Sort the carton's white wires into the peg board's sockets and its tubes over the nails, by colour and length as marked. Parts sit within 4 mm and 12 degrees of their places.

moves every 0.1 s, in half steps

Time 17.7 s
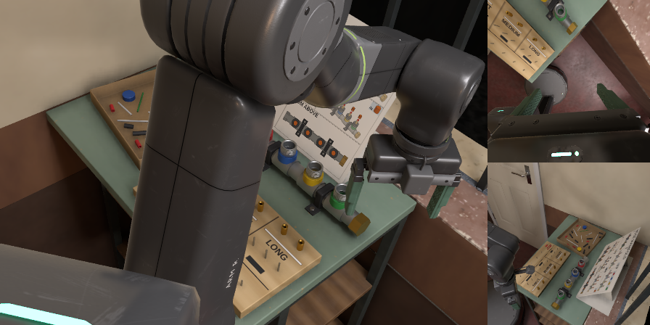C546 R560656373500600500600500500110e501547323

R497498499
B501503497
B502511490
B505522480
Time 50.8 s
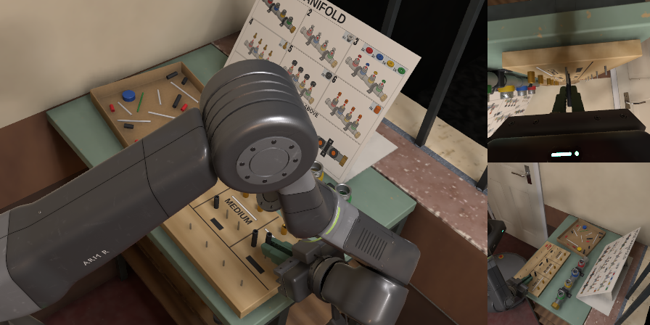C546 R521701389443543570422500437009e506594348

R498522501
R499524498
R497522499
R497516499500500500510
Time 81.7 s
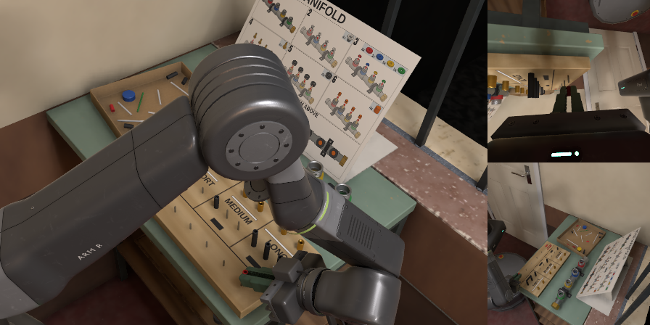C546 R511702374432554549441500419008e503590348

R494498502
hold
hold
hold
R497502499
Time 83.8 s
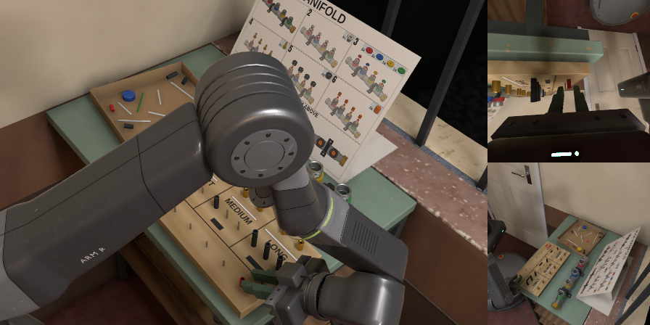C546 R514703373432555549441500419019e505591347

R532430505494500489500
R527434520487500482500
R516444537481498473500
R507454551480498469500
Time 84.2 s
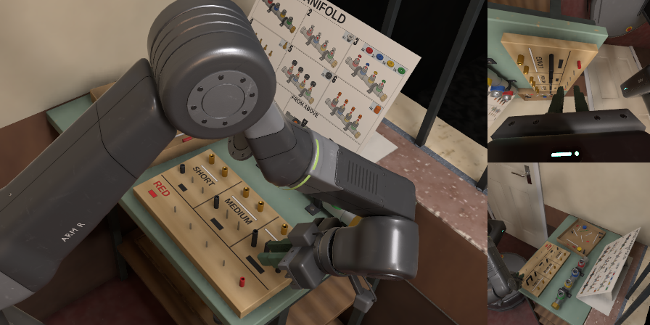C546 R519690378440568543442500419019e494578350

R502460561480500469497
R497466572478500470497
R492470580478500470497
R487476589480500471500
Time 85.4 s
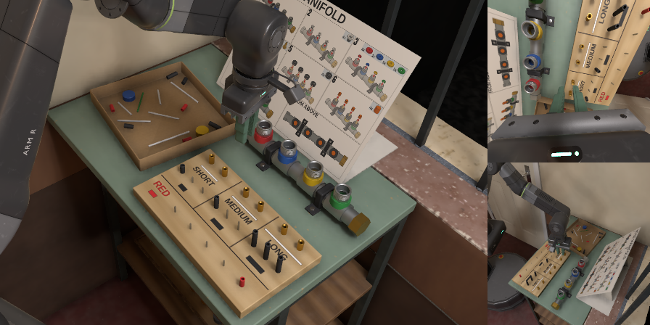C546 R509682439500600500443500418016e456567385

R474516594481500473500
R473520592481500473500
R472526590483500472500
R473530585482498470500
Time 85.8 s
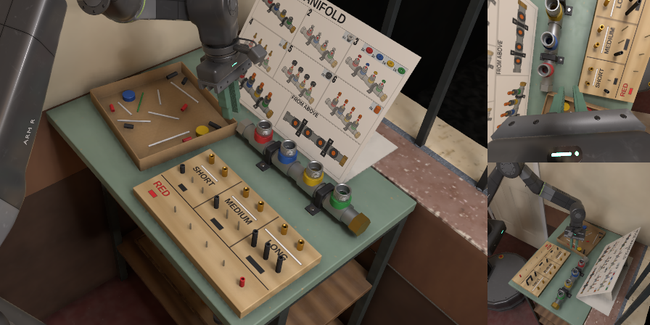C546 R503687460521597486443500418016e448578402

R475536580480498471500
R476540571480500471500
R479546562480500469500
R482550549480498469500
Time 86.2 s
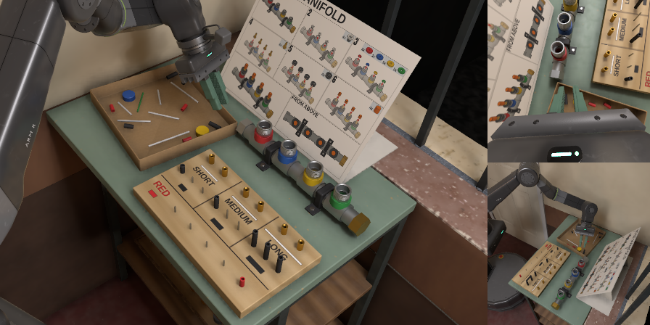C546 R498697475542586471444499417016e441597419

R485552540482498470500
R492548524488500479500
R497542510494500489500
R498524501
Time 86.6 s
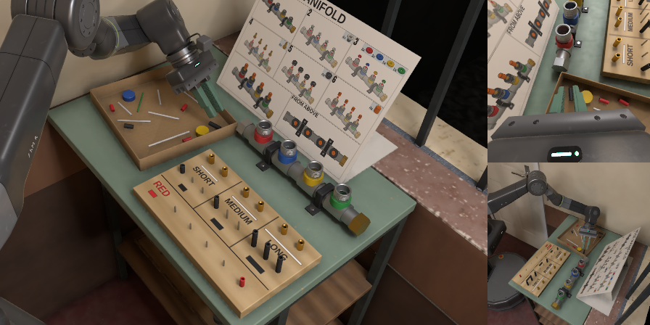C546 R496707480553577464444500417016e437614428

R499506498
R501498497500500500500
hold
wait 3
R501498497
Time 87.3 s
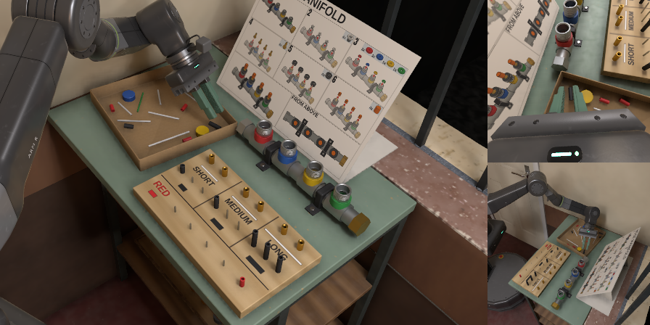C546 R496707480553577464444500417016e436615428

R502498495
hold
hold
hold
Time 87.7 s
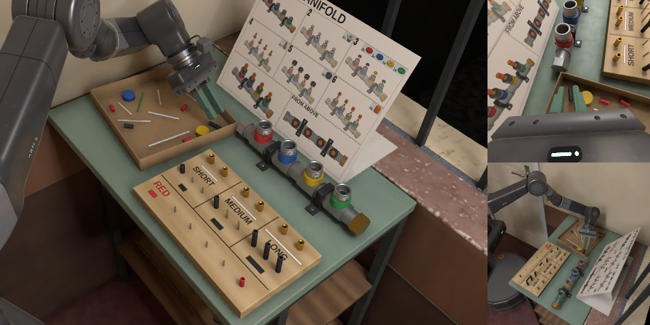C546 R497707480553577464444500417016e437615428

R499512498
R497526499499502498500
R499530498
R499524498
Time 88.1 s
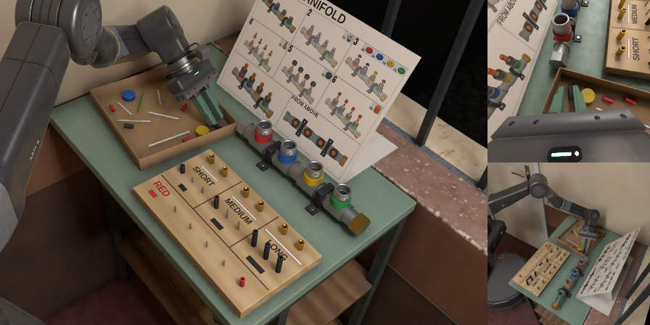C546 R496712480553576463443500418016e437619429

R501516497
R499506498
R499500498
hold
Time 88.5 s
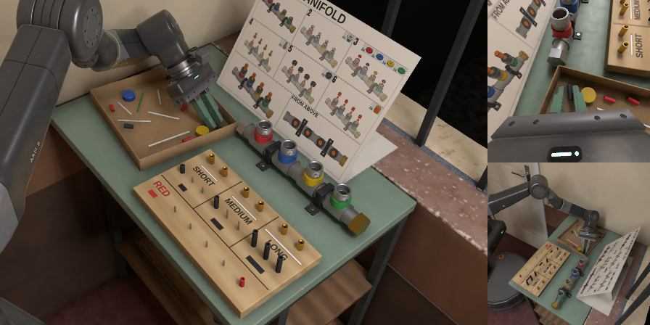C546 R496714480553576463443500418016e437620430

R501500497501500502484
hold
hold
hold
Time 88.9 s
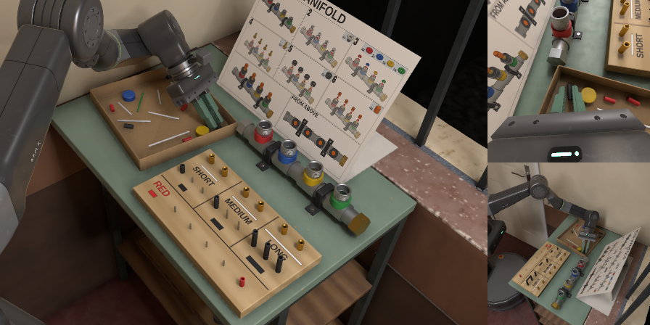C546 R496714480552577463443500418009e437620430

hold
hold
R499494498
R499476498
R500454496
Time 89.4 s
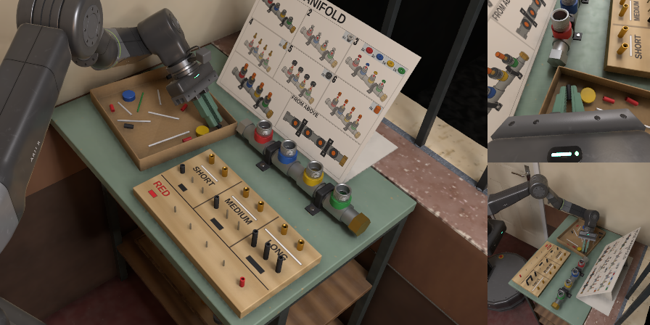C546 R496712480553577463443500418009e437619429

R502430489
R502410482
R502402471501500502500
R504404460500498506500
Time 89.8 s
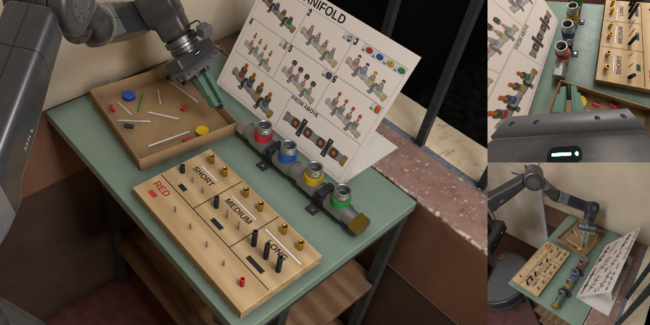C546 R497694477552577464443500418009e436604424

R505416457503494518500
R505432457507490529500
R506442453508488533500
R507446450506488534500
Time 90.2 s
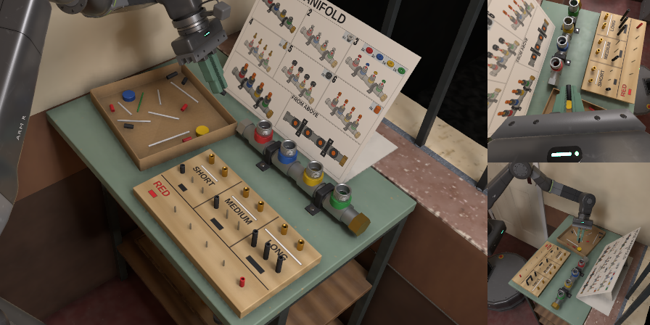C546 R498678467539587471450493413009e439584411

R506452448506488534500
R507458446506488534500
R507464444508488533500
R506470442509488535500
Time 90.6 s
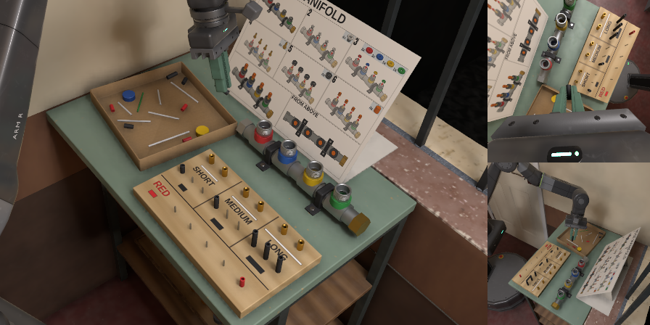C546 R500669455518596479462487409009e444572398

R505474440507488536500
R507480440506486534500
R507486440506486534500
R505492440506488534500
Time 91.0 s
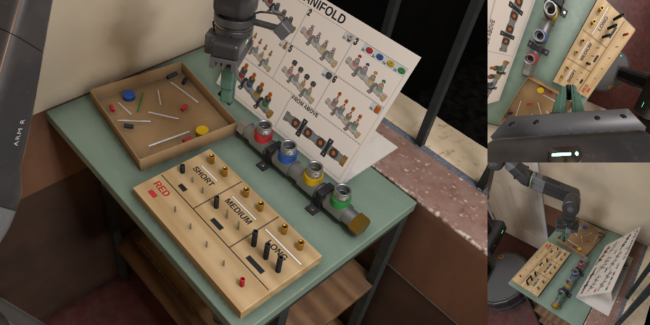C546 R501665444497599485474485405009e450566388

R506498442508488533500
R504504443508488533500
R504512443506488534500
R505518445506488534500
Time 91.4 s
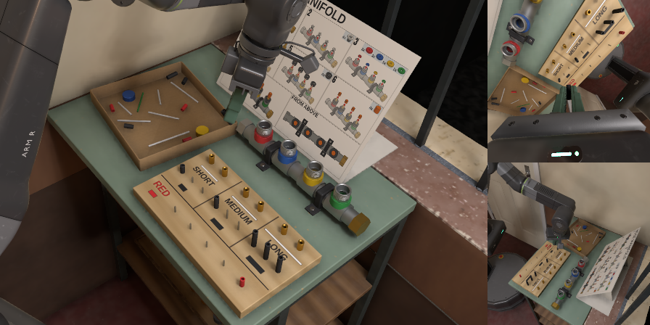C546 R502666430469595490489486402009e458566382

R504524449506486534500
R504530454506486534500
R503540458506488534500
R502546461508488533500
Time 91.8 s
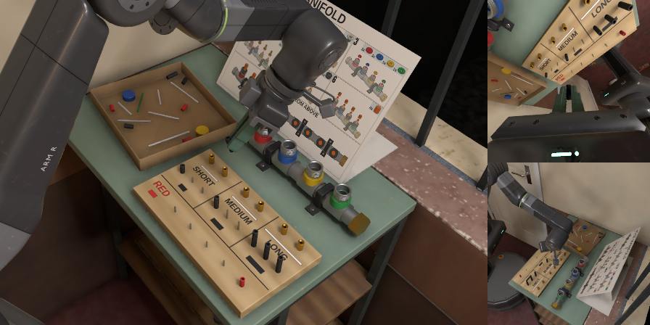C546 R504673419447584490502490401009e469573382

R501552463508488533500
R499558468506488534500
R500570477505488530500
R500576483506490526500
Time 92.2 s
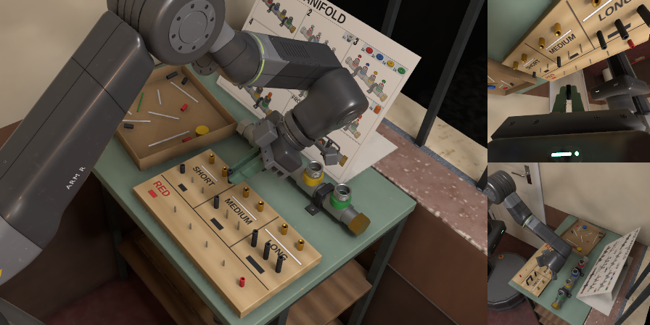C546 R504687413428569489513497401009e483587385

R499570487503494514500
R497556493501498504500
R497530497
R497508499
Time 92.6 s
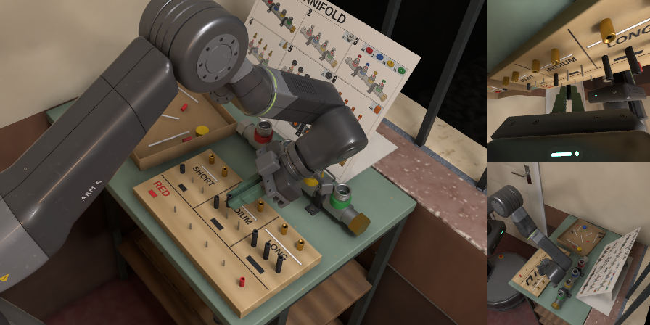C546 R504699411424564488516500401009e488597388

hold
hold
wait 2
R496500501
R494500502
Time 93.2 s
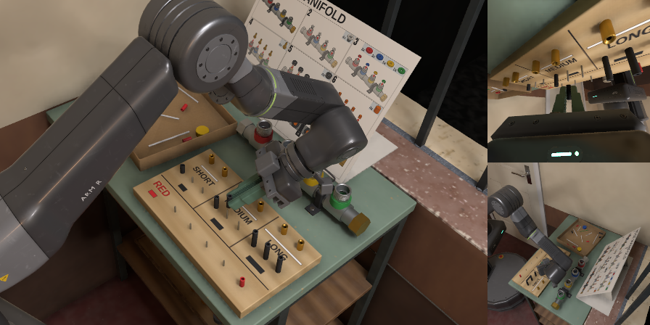C546 R504699411424564488516500401009e488597388

R496498500
hold
hold
hold
R497502499
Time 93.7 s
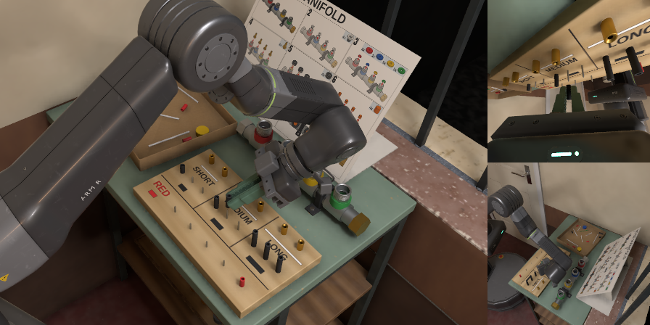C546 R504699411424564488516500401009e488597388

R497506499
R497512499
R497516499
R497522499
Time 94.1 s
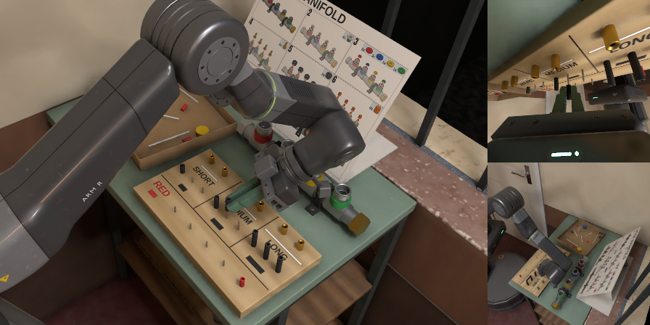C546 R504702411424564488516500401009e489598389

R498524501
R498522501
R497516499502500499510
hold
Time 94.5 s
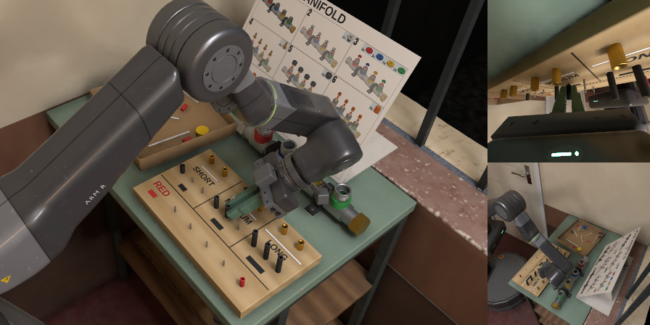C546 R504707411424564488516500401009e490602390

R497502499
hold
hold
hold
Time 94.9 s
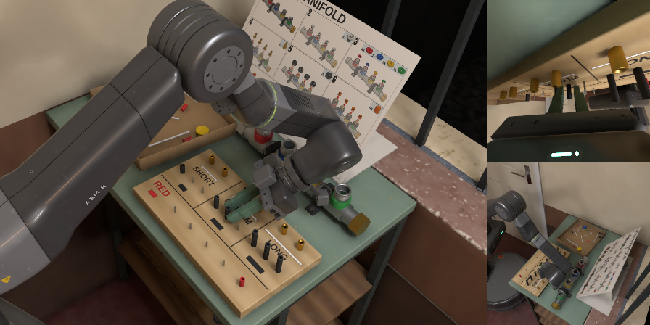C546 R504707411424564488516501401019e490602390

R500494500
R509480501
R519464506499500498500
R527444513500498496500
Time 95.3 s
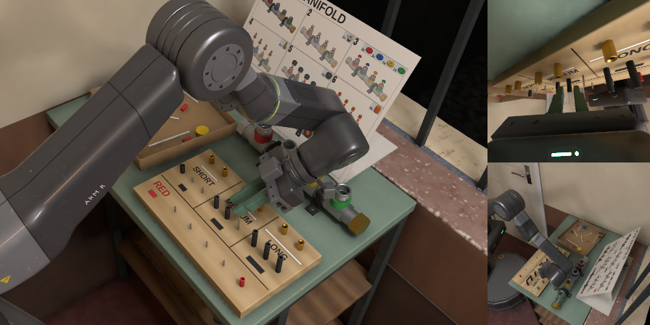C546 R507702412425565488516500401019e490600389

R530428523501498491500
R524430529503496480500
R515440535505492468500
R504450539508490465500
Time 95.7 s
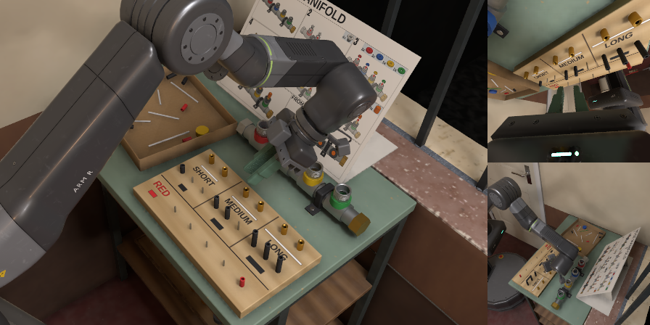C546 R512689418436575487519500402019e483591388

R497456542508490465496
R490464547508492465500
R482470549509492467500
R477476552509492467500
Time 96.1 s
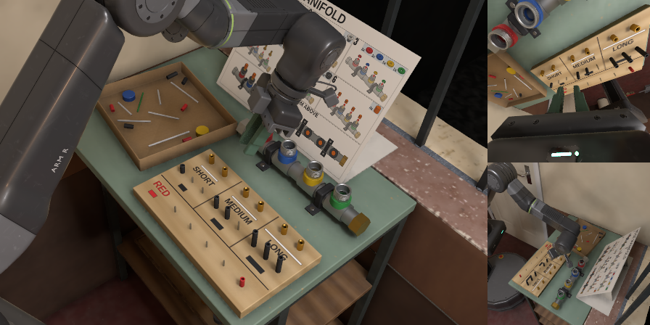C546 R510680430461592489527500404015e471579389

R471482554510492464500
R468490555512490465500
R465494554512492465500
R463500555511492466500
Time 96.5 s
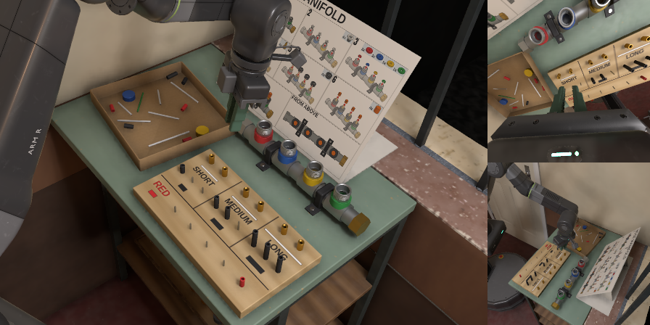C546 R504679441484599495532500405015e457571390

R459506554513492467500
R458514552513492467500
R459518550513492467500
R461524549513492467500
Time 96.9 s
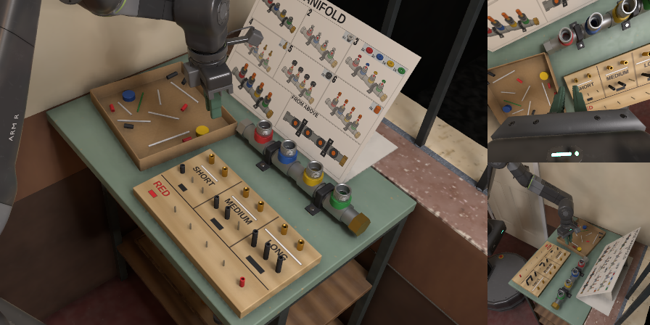C546 R494682455512599505539500408015e445567392

R459528545515492466500
R462534540515490466500
R467536536516492468500
R475534529513494473500
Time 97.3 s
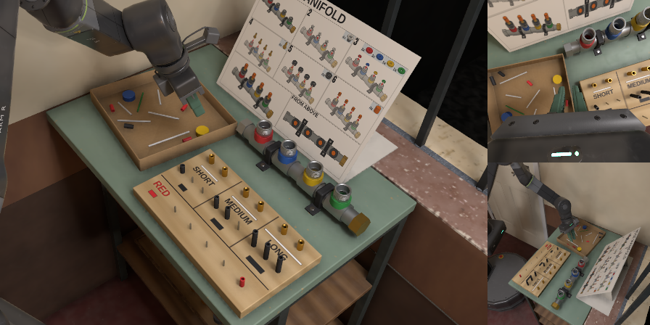C546 R486690464535592517545499411015e436569398

R480532520513494478500
R484530515512494481500
R487526511509494484500
R490526508510496486500
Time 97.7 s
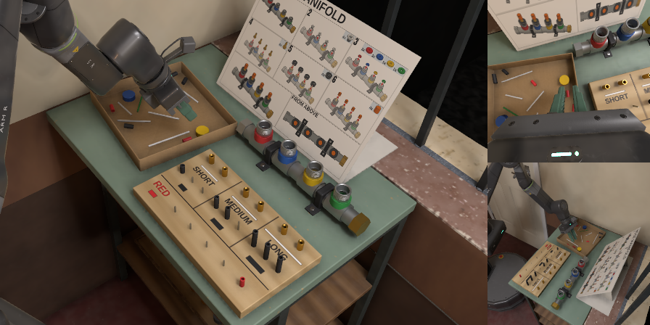C546 R482696468547585525548499413015e434573402

R491526505510496486500
R493526505508496486500
R495528504508496488500
R497532503507496491500
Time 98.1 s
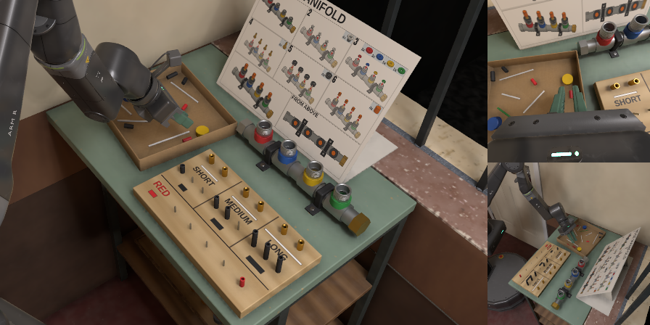C546 R481703469554578531551499414015e437578406

R496534501506498493500
R498520501
hold
hold
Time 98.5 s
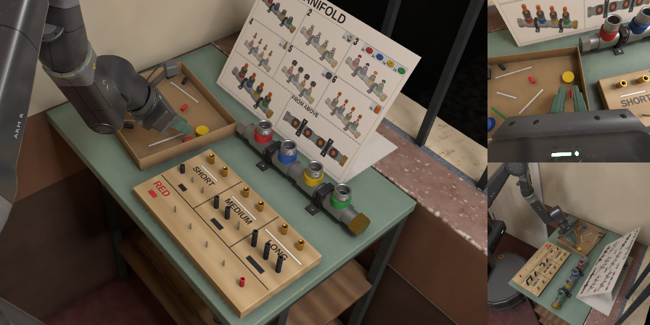C546 R480707469555576533551500414015e439582409

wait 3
R501498497
R503498497
hold
hold
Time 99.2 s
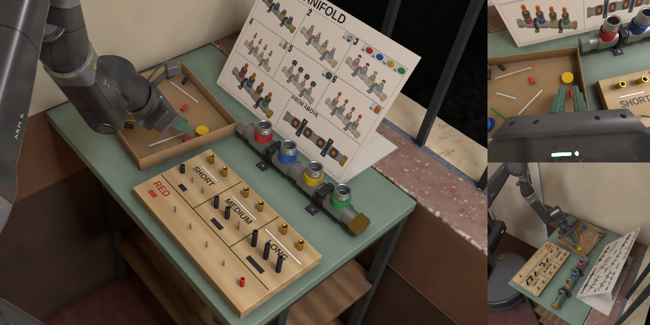C546 R481707469555576533551500414015e440582409

hold
R502514495
R503528492
R502530495
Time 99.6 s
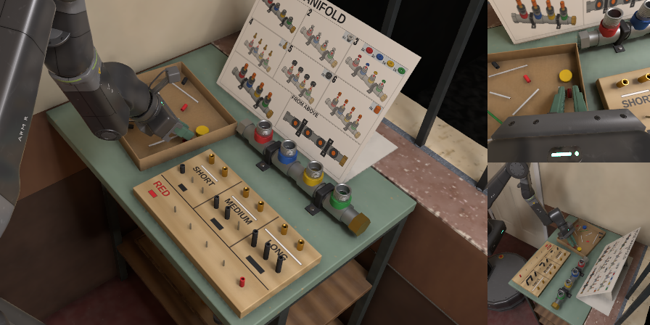C546 R481711468555576533551500414015e441584410

R501522497
R499514496
R499508498
hold
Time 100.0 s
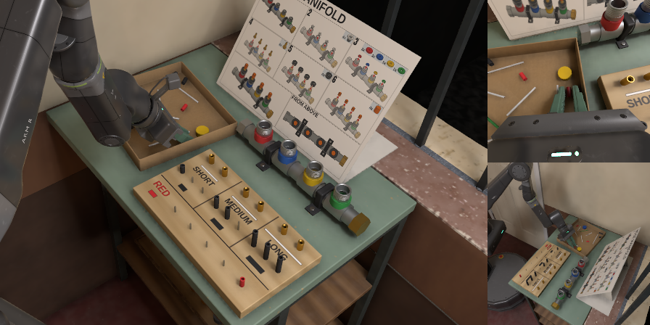C546 R481714468555576533551500414015e443587412

hold
R499498498498500501485
hold
hold
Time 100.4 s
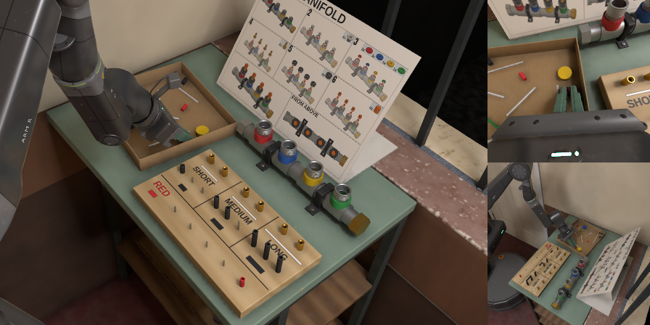C546 R481714468555577532551499414008e442587412

hold
R499496498
R499478496
R500456494
R502434489501500502500
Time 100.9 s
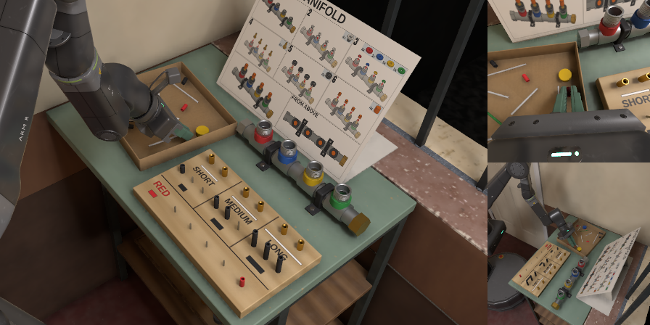C546 R481709468555577532551499414008e441583409

R504424481498500505500
R505436479493500509500
R506454481489498511500
R504464481490498512500
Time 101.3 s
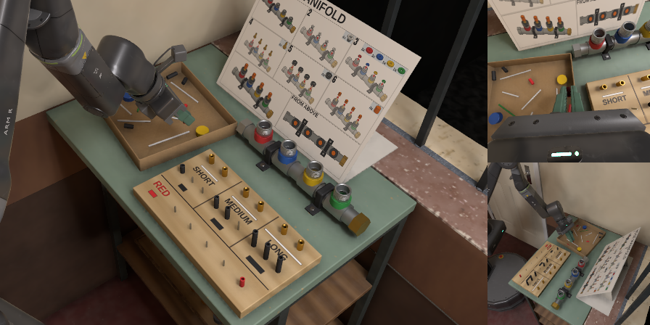C546 R482696464550582529552499415008e437572400

R503466480490498512500
R504470477489498511500
R503472475487498511500
R505470473488498513500
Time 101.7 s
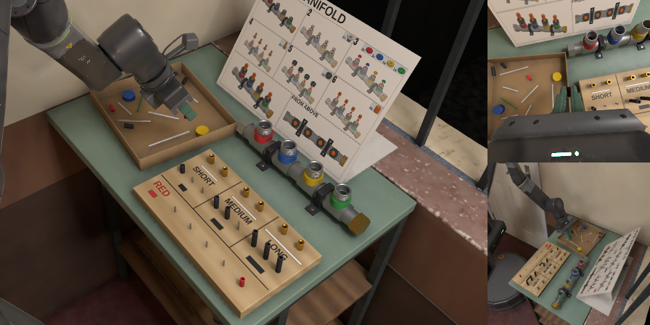C546 R483689460541588524554497416008e434566395

R506468466487498516500
R509466456484498521500
R510466447481496524500
R510468436478496526500
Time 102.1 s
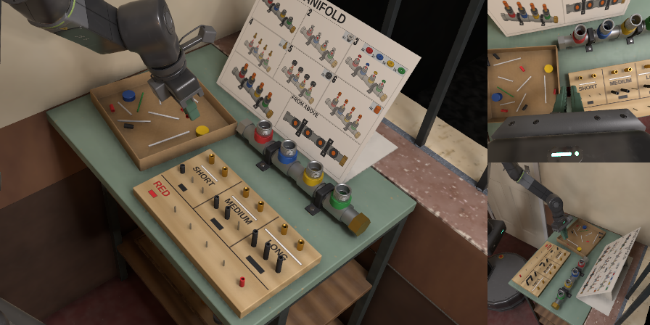C546 R485682451527595514557496418008e435561387

R512470429475496529500
R514476424475496529500
R515482422476494528500
R515490422477494530500
